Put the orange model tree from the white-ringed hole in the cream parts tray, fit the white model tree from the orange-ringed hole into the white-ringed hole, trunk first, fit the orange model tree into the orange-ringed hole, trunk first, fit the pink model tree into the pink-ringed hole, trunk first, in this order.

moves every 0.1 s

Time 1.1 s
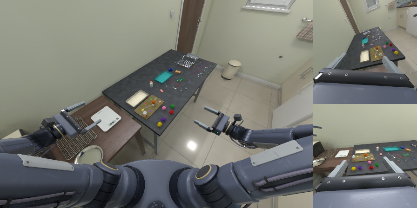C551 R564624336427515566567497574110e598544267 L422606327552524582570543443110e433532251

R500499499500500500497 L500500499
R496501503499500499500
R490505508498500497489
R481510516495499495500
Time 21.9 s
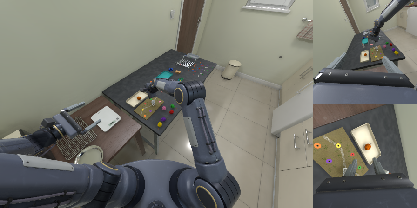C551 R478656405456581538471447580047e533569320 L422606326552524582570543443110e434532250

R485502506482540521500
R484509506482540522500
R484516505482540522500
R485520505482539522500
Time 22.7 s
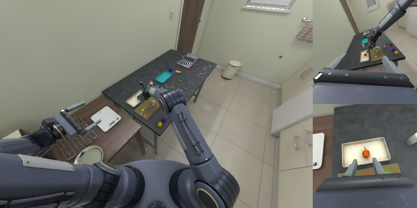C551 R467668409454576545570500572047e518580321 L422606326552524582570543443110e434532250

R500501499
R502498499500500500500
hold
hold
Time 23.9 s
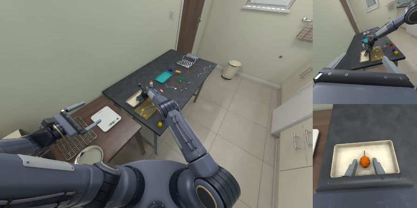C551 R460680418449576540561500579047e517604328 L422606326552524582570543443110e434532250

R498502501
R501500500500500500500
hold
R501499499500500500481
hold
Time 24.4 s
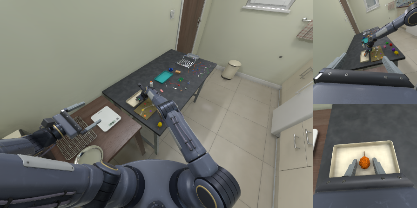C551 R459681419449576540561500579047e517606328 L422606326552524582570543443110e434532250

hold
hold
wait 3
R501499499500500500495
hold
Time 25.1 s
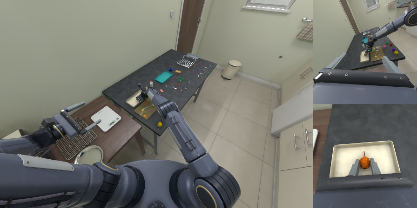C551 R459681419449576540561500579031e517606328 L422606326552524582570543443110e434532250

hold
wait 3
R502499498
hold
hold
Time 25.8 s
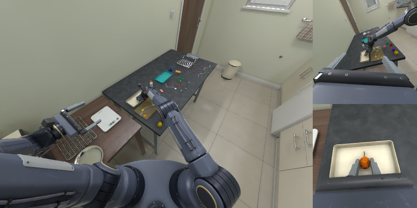C551 R460681418449576540561500579031e517606328 L422606326552524582570543443110e434532250

hold
R501494499
R501488499
R501479497502497499500
R502475494504493497500
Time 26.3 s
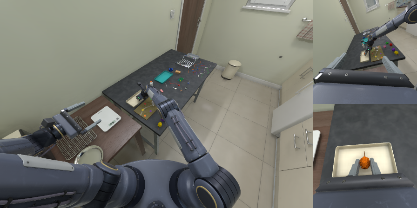C551 R460676418449576540560498580031e517602327 L422606326552524582570543443110e434532250

R504478489509485492500
R507486484514476487500
R508491479517469484500
R509494476519464483500e509474495
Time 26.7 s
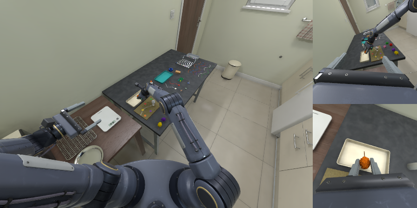C551 R462669412449578538528473592031e520589325 L422606326552524582570543443110e434532250

R510496475520462482500e511476496
R510496476520462482500
R510496476520462483500
R510496475520462483500
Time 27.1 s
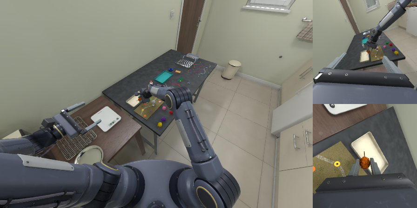C551 R466668401450580533465446577031e526578324 L422606326552524582570543443110e434532251

R510496475520461483500
R510496475521460483500
R510496475520460484500
R510496475520460485500
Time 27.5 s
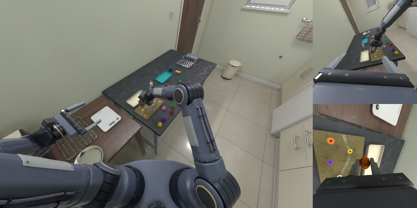C551 R470667391452583529420445523031e534571322 L422606326552524582570543443110e434532251

R509496476519460485500
R510496476520460485500
R510496476519461486500
R510496476519460487500
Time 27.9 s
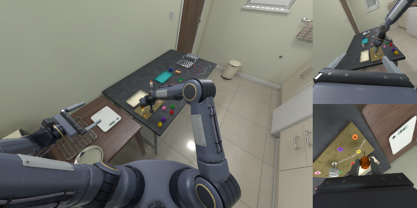C551 R474665381454585526416467457031e542565320 L422606326552524582570543443110e434532251

R510497476518460487500
R509499478517464488500
R506505483513472491500
R504510489508483495500
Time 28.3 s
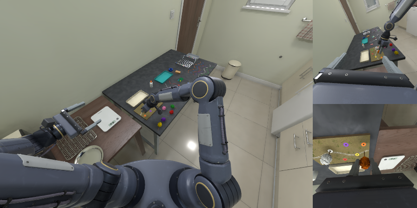C551 R477665372455586523444493417031e548563319 L422606326552524582570543443110e434532251

R503512495504491498500
R501509498
R501504499
hold
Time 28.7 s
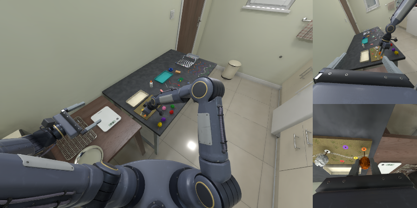C551 R478670371455586522454499411031e548565321 L422606326552524582570543443110e434532251

R501499499
hold
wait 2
R501501499
R501503500
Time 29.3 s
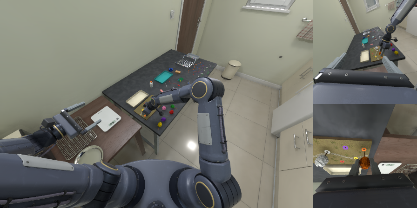C551 R478670371455587522454499411031e548565321 L422606326552524582570543443110e434532251

R501504500
R501504499
R501505499
R501505499
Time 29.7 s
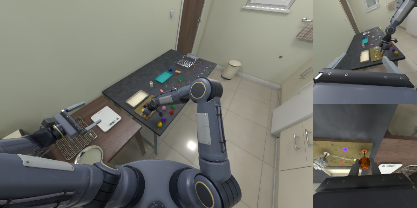C551 R478672371455587522454499411031e548567322 L422606326552524582570543443110e434532251

R501505499
R501505499
R501503499
hold
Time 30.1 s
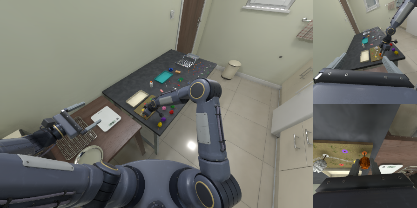C551 R478674371455586522454499411031e548568323 L422606326552524582570543443110e434532251

R501500499500500499500
hold
hold
R501500499500500500516
hold
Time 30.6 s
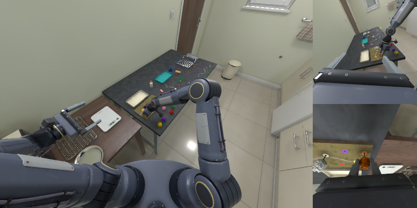C551 R478674371455587522454499411031e547568323 L422606326552524582570543443110e434532251

hold
hold
hold
R500499499
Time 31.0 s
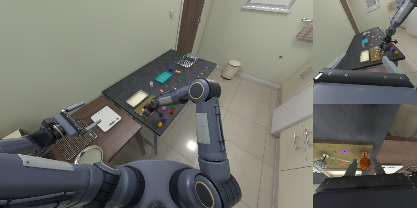C551 R478675371455587522454499411047e547568323 L422606326552524582570543443110e434532251

hold
hold
hold
hold
R503494498
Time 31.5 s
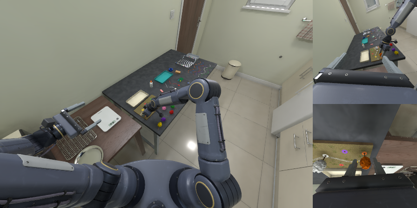C551 R478675371455587522454499411047e547568323 L422606326552524582570543443110e434532251

R505488497
R509478496
R512471495502499499500
R515471497507496497500
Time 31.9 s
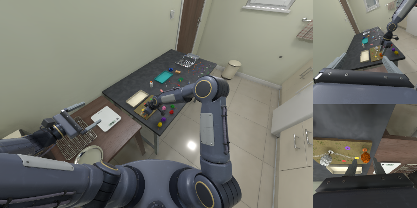C551 R481666369456587523454501411047e551561318 L422606326552524582570543443110e434532251

R516478501513492493500
R519491507521488486500
R520502511525485479500
R521506512525483472500
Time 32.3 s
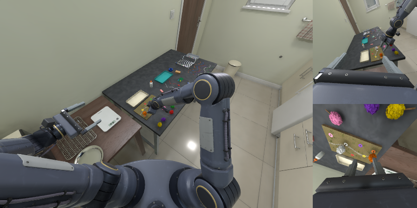C551 R489662372468585541474534410047e541552309 L422606326552524582570543443110e433532251

R521507513521484467500
R523506513516484463500
R524505513510484459500
R525506511503485457500
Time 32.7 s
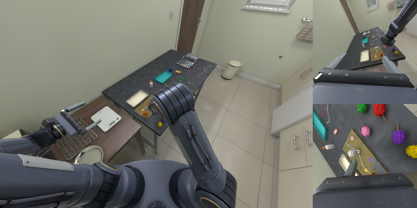C551 R499665378500582557523556420047e512556297 L422606326552524582570543443110e434532251

R525507509497486457500
R524508508489486459500
R521507506485489464500e500523523
R517505504486492473500e499521519
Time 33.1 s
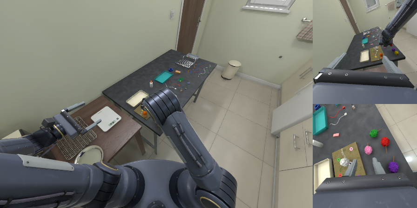C551 R508668382534578552560524424047e507565303 L422606326552524582570543443110e434532251

R510503501489495484500e500514513
R505500500494498493500
R502500499
hold
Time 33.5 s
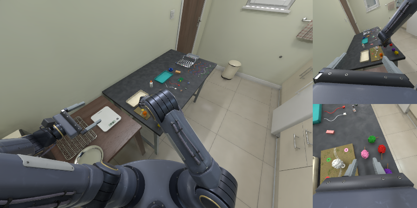C551 R511669382548576544568500427047e507569306 L422606326552524582570543443110e434532251

hold
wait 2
R504504502
R507509505
R512516509
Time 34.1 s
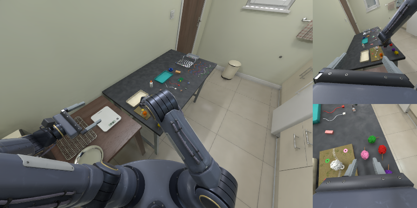C551 R513671384547576544568500427047e507570307 L422606326552524582570543443110e434532251

R514520511
R515521511
R512518510500500500500
R509512507
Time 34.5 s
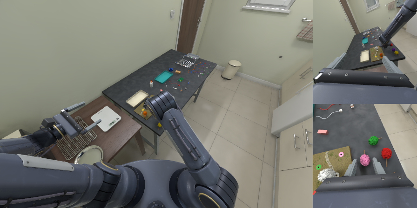C551 R518680389548576544568500426047e508577313 L422606326552524582570543443110e434532251

R506507504
R503503501
hold
hold
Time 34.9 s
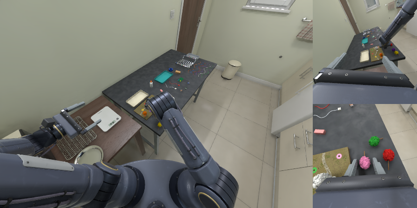C551 R520682390548576544568500426047e508579314 L422606326552524582570543443110e434532251

R500499499500500500480
hold
hold
R501499499
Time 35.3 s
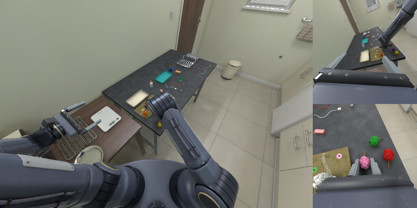C551 R520682390548576544568500426032e508579314 L422606326552524582570543443110e434532251

hold
hold
R501499499500500500495
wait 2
R501494499
R501486499501501501500
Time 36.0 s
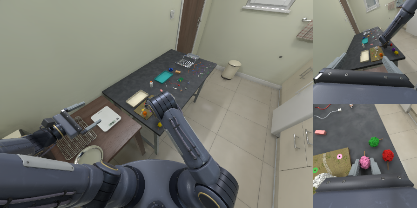C551 R520680390548576544568500426031e509578314 L422606326552524582570543443110e434532251

R499478501504502504500
R498474505507504509500
R497479510513509519500
R495485514517513530500
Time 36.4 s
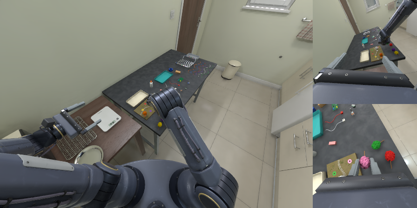C551 R518671393536578551557525422031e511570311 L422606326552524582570543443110e434532251

R493490516516517537500
R492492518513519542500
R491493517506520544500
R491493516499521544500
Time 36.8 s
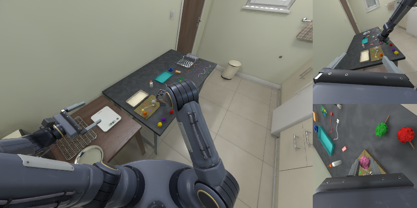C551 R514668401501582557505557418031e524564313 L422606326552524582570543443110e434532251

R492493515492521541500
R493492515487522540500
R493491514482523536500
R493494512479521530500
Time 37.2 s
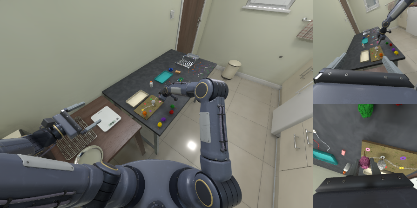C551 R510665408472586543450525417031e554569324 L422606326552524582570543443110e433532251

R495501509480516522500
R497508505485511514500
R498511501492506507500
R500510499
